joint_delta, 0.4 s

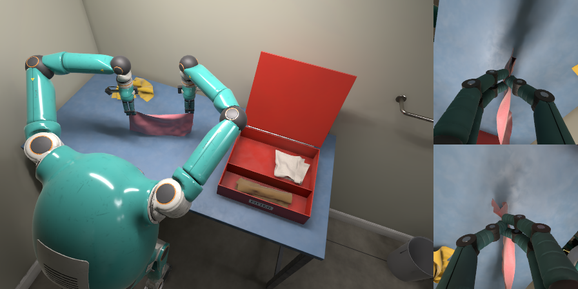R joints 127 50 -83 82 -69 95 33, 533 -88 180, -3 -1 -100, -89 -45 4, 0, tips 0 -6 143, 12 2 145, -12 -2 145. L joints 123 68 -75 113 -66 93 99, 422 136 179, -3 -2 -100, 90 43 -3, 0, tips 0 8 146, 12 -3 147, -12 -3 147. Torso joints 416. Base. Camera -246 -440 1053, 59 16 -79, 35 -94 7

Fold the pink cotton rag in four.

R502442510426482514368500t500510495i500492496m500493496 L518520500555524485659500t500484492i500512495m500513494 B500500500
